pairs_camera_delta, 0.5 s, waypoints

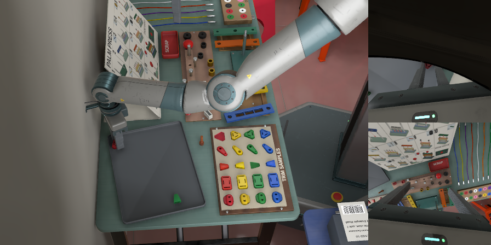R 0 -386 1608, 2 60 80, 32 -76 56, 128. L -213 59 1572, 1 61 80, -44 -71 55, 30. Camera 2029, -2 -60 -80

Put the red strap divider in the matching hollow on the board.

R: position x=+0 y=+0 z=+0 | L: position x=+0 y=-12 z=-16 rotation rx=+0.2 ry=+0.8 rz=+0.3 grip=-4
